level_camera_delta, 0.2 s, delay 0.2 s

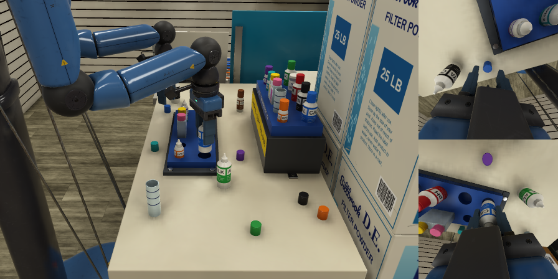R -5 476 845, 0 100 0, 42 0 -91, 34. L -142 511 1174, 0 100 0, -49 0 -87, 42. Base. Camera 566, 1 50 87, 100 -1 0

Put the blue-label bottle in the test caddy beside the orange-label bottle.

R499525500500500500490 L500531502500500500500 B500500500
